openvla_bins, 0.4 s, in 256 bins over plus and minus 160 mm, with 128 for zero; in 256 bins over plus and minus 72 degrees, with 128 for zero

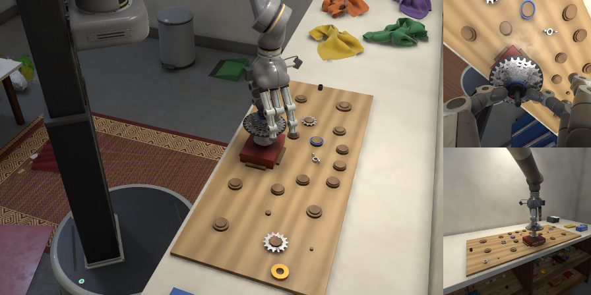R 122 -94 1323, 0 80 60, 39 55 -74, 32, tips 0 -29 158, 30 104 172, 0 26 160, -30 104 172. Base. Camera 924, -1 -77 -64

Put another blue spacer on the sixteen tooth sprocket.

128 131 131 128 128 128 29 128 129 128 128 124 130 128 127 128 128 124 130 128 128 128
